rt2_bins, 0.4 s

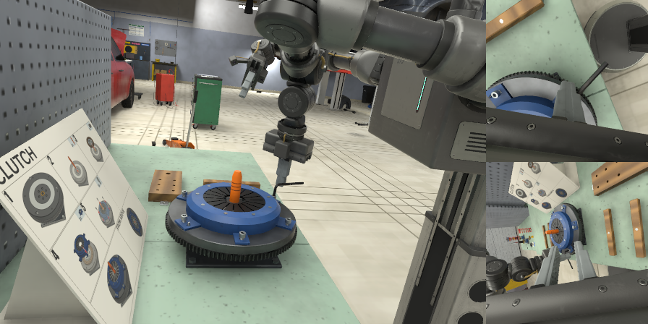R 505 -276 318, 23 78 -58, 16 -62 -77, 24. L 384 -8 128, 2 -12 -99, -87 49 -7, 0. Base. Camera 499 788 406, -2 -96 -29, -99 -2 12

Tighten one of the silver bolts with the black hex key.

0 128 128 128 128 128 128 200 126 172 129 157 149 121 254 128 128 128
